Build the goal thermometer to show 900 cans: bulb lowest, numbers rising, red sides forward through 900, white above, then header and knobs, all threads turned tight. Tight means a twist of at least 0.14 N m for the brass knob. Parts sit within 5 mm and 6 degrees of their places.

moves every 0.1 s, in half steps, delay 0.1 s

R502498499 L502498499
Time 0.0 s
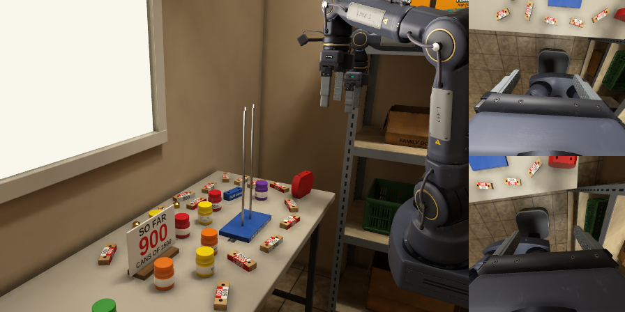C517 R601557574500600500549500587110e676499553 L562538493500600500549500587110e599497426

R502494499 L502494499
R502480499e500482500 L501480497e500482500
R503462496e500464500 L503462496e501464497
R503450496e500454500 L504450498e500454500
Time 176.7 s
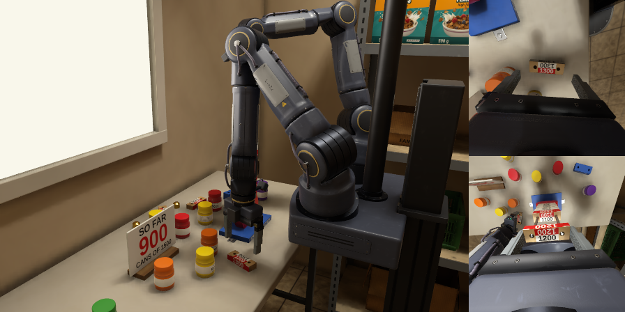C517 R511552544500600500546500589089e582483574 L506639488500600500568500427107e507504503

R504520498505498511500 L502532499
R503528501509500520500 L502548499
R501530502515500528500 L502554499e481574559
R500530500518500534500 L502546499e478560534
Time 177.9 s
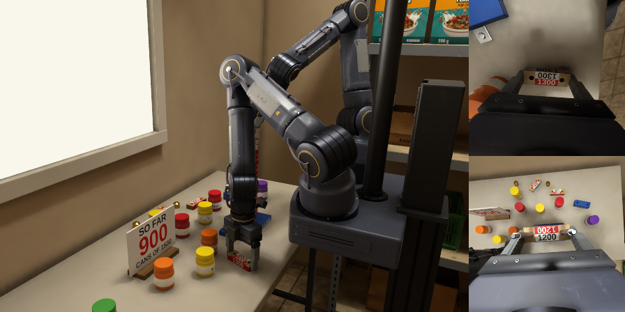C517 R510572544458588521546500589089e591481571 L506653488500600500568500427089e503522518

R502524499499500498518
hold
R502504499
hold
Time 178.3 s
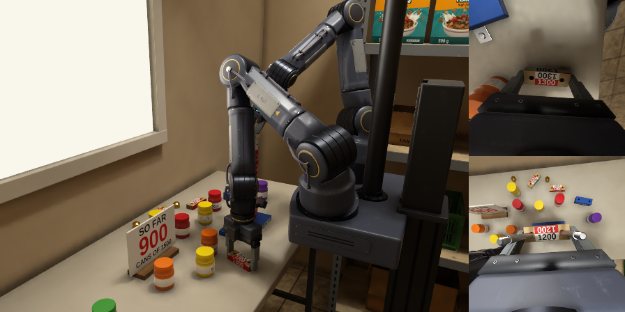C517 R510576544460589520546500589106e587481571 L506653488500600500568500427089e503522518

hold
hold
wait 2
R511492495 L502490499
R522484490 L502476499
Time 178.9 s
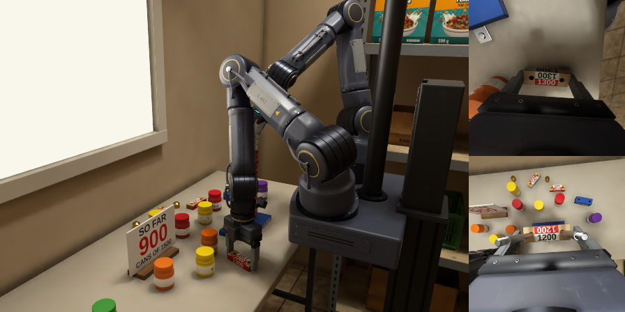C517 R510576544460589520546500589107e587481571 L506653488500600500568500427089e503522518

R540476486 L503456501
R557470490 L503440501
R569472506 L504428505500504500500
R575478525 L505420506500508500500
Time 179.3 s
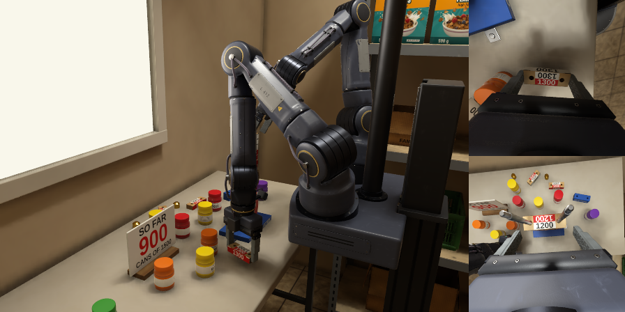C517 R518572542460589521546500589107e595481573 L506645489500600500568500427089e505511509

R571490549498500496500 L501414508500514500500e505412298
R556508571496502491500 L498404510500522500500e521432290
R541524587494502487500 L500398511500528500500e553448327
R519542599493502485500 L506390517500536500500
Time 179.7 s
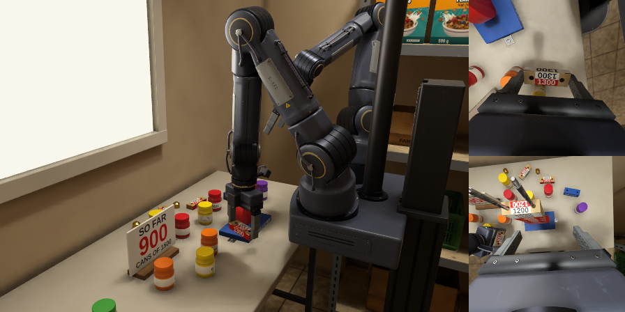C517 R532570552462590519546501589107e613483579 L506627490500600500560500420089e509492472

R498558606493502484500 L509380525500542500500
R464568591493502484500 L509376529499544498500
R434574572493502484500 L509376533499546498500
R411576551493502484500 L511378539501546497500
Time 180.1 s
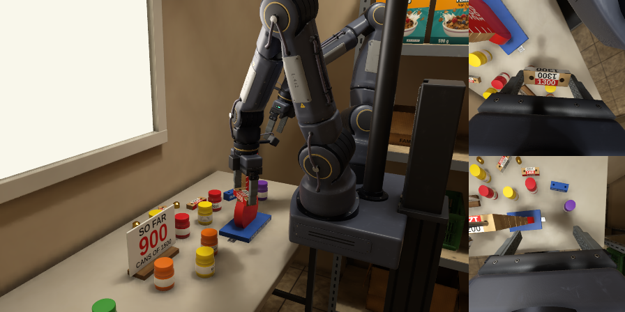C517 R530583574474596513547501588107e603482579 L508599495499600499532500405089e532484445

R400576536493502484500 L511378543501546497500
R394572522493502484500 L513380547501544497500
R389570513493502484500 L514382551501544497500
R389570507492502486500 L514386555499544498500
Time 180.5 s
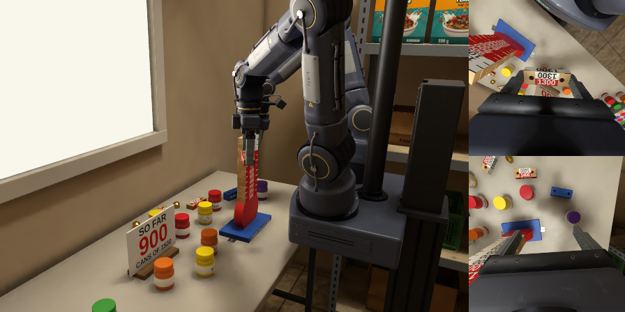C517 R511597581485599508548500588107e577486581 L509576503499600500503500400089e540483440

R390572504492502486500 L516386563500546500500
R392572503492502486500 L517392571502544499500
R396570503493502490500 L520400579501542497500
R409566502495500494500 L523414589499534498500
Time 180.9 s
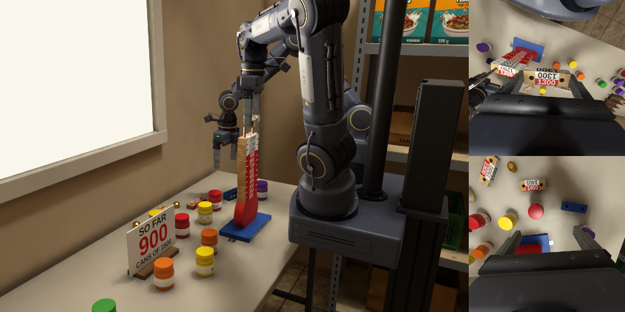C517 R488612583497600502550500587107e550503584 L512553515499600500471499404089e538483442

R426558501 L522432593500524500500
R452546502 L521456585502512499500
R471534500 L520472572
R488516499 L514488551
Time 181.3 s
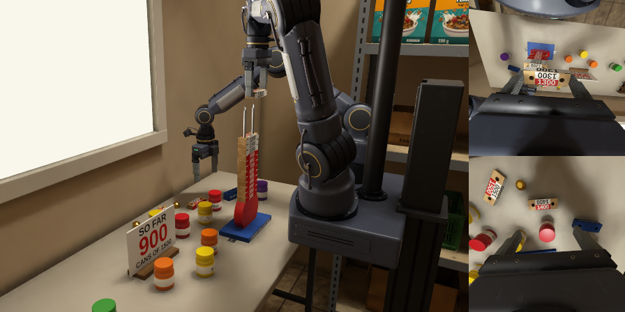C517 R473625584501600500550500587107e535519584 L516538533500600499454499411089e528483456

R497504497 L510496531
L507498515
hold
hold
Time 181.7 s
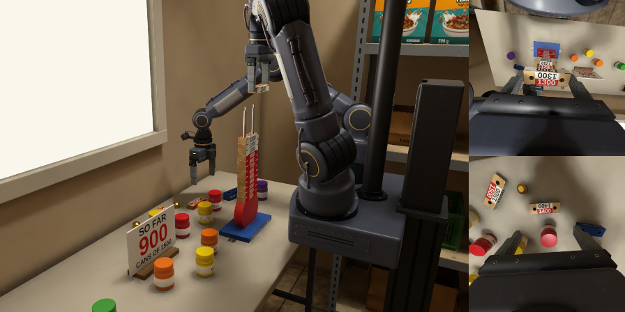C517 R471627584500600500550500587107e534521584 L518536540500600500454500411089e525484463

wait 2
L502500499
B507500500
B517500500
B522500500
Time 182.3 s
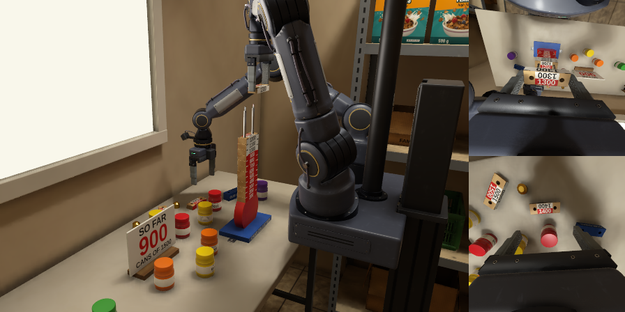C517 R470627584500600500550500587107e533521584 L518536541500600500454500411089e524484463

B517500500
hold
hold
hold
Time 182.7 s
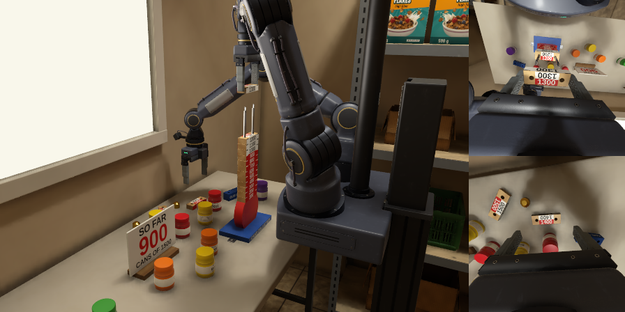C517 R463628588500600500550500587107e527521588 L510537545501600500454500411089e518484466

hold
hold
hold
hold
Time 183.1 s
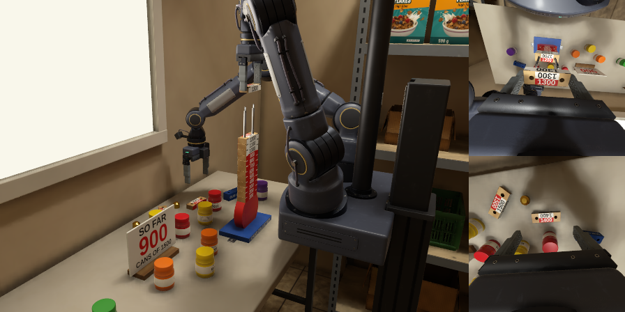C517 R464627587500600500550500587107e527521587 L511536544500600500454500411089e519484466

hold
R502512499 L502518499
R502528499 L501536497
R502542499 L501544497
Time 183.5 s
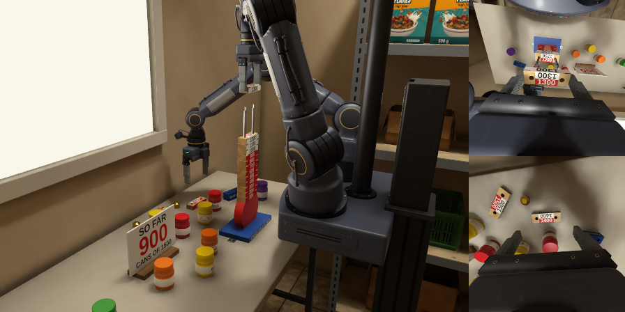C517 R464628587500600500550500587107e527522587 L511538544500600500454500411089e518484466

R500546500 L501540497
R502542499 L502536499
R502532499 L502532499
R502516499 L502526499
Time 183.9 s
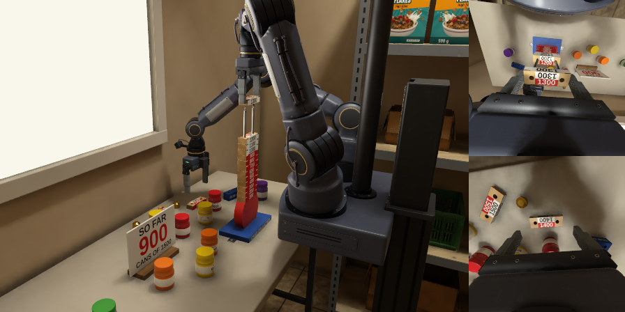C517 R464637587500600500550500587107e524528587 L511547544500600500454500411089e518484466

L504520498
L504512498
L502508499
hold
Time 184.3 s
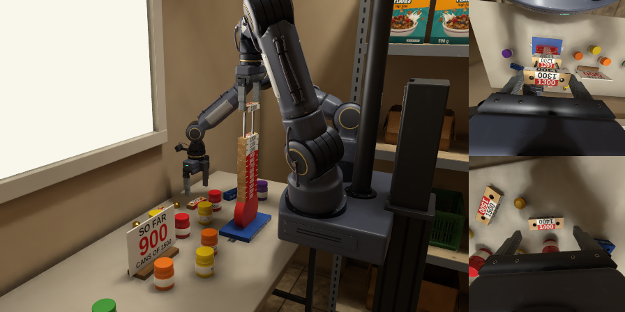C517 R464639587500600500550500587107e523529587 L511551544500600500454500411089e517484466

hold
hold
R502514499500502500500 L504508498502502504500
R501530497500504500500 L502516499504502509500
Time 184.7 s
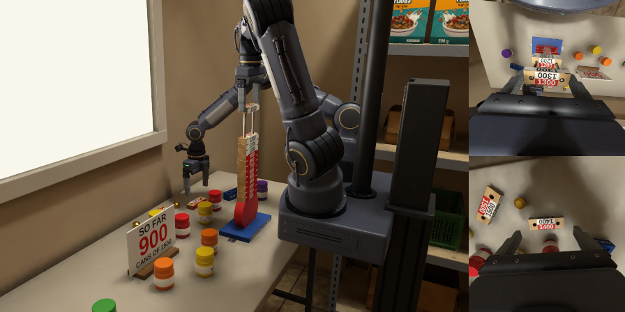C517 R464640587500600500550500587107e523530587 L511552544500600500454500411089e517484466

R501546497500504500500 L502520499511500519500
R499552498 L500520500515500528500
R502546499 L500522500517500532500
R502532499500500500477 L500522500516500530500
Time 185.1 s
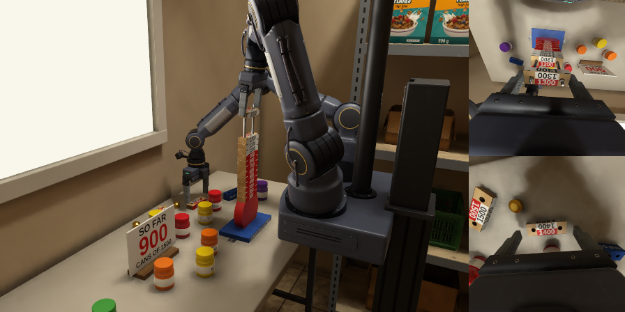C517 R464648587500600500552500586107e520535587 L511556544487599507454500411089e520483463

R500516500 L500522500516500530500
R501506502 L500522500517500532500
L500520500517500532500
L500520500517500532500
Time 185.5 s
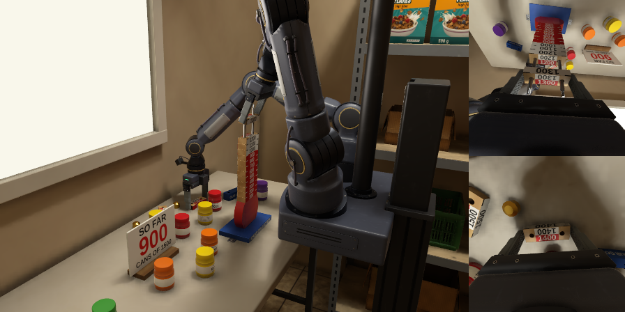C517 R464653587500600500552500586089e519539587 L511561544464592519454500411089e525482459

L500522500516500530500
L500524500514502526500
L500526500509502516500
L502530499502500504500
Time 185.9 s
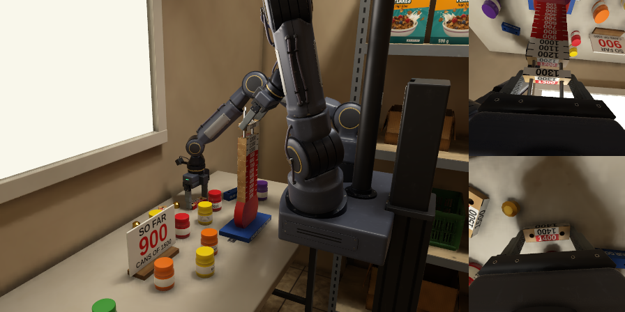C517 R464653587500600500552500586089e519539587 L510566544445579529454500411089e526481461

L502526499498500496500
L502520499498500496518
L502510499
L502504499499500498500
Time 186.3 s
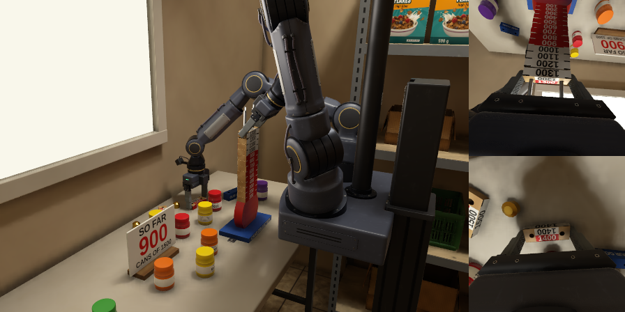C517 R464653587500600500552500586089e519539587 L510571544445578529453500412089e525481464

hold
hold
hold
hold
hold
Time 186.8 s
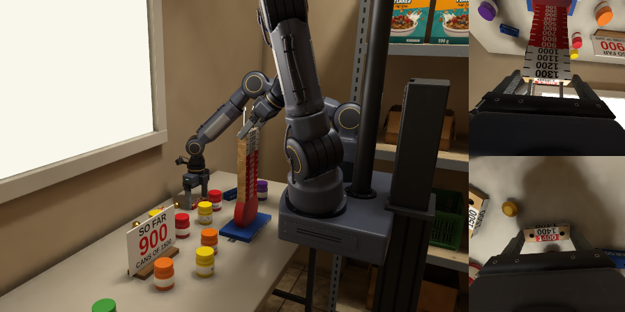C517 R464653587500600500552500586089e519539587 L510572544446579529453500412107e525482465

R502488499 L513492494
R504474498 L525484487
R503450497 L542474472
R503428497501498502500 L554468456498496501500
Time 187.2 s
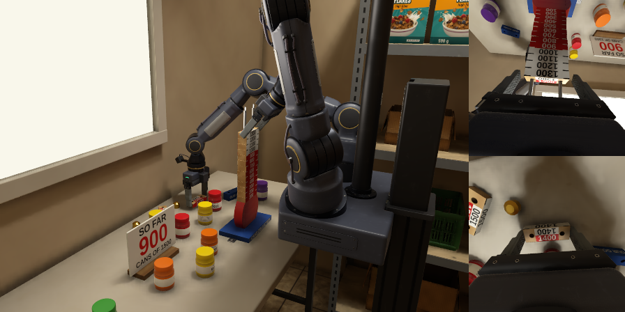C517 R464650587500600500552500586089e520537587 L513570542446579529453500412107e526481463

R506406493500484500500 L557476432499484498500
R511390491500466500500 L550488416497470493500
R513392490500446500500 L533504417496450486500
R514400487500432500500 L517518426495432485500
